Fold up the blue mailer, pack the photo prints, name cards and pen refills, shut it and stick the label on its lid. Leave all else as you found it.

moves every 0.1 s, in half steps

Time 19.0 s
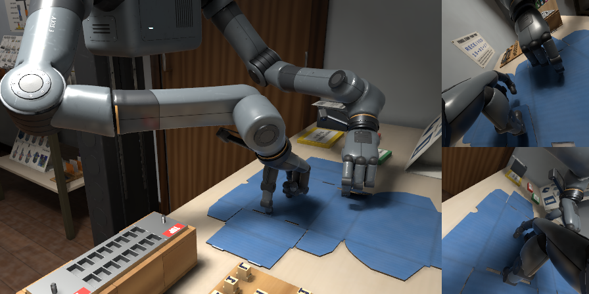C520 R531593410500600500572500570045t517505620i527588622m506544575r487540567e428533383 L566588413495598483530517594022t517481608i526428609m506456575r487460567e533539519

Rt498500501 L494414522500502500500
L483432547501504502500t500499500
L473464573501504502500t500499500
L467488591501504502500
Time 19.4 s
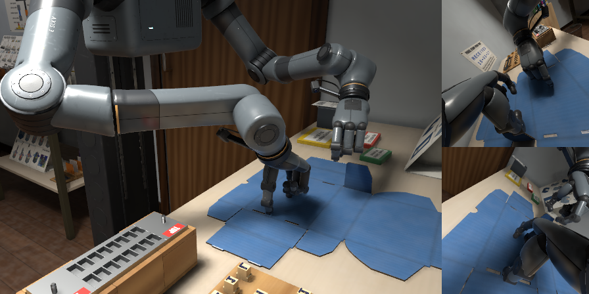C520 R531593410500600500572500570045t517505621i527588622m506544575r487540567e428533383 L562576423495598483531517593022t517480608i526428609m506456575r487460567e534540531

L464500597501506502500
L464502597501506502500
L463512595501506502500
L463524595501506502500
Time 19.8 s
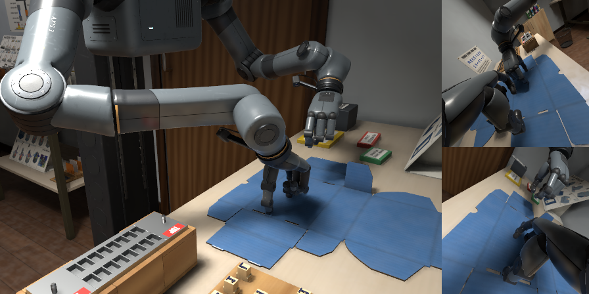C520 R531593410500600500572500570045t517505621i527587622m506544575r487540567e428533383 L553577447495598483535518592021t518480607i526428609m506456575r487460567e526541551

Ri500504500 L467540591501506502500
L469556582502506503500
L470566577502508503500
Rt498500499 L473562569501506502500e453494546
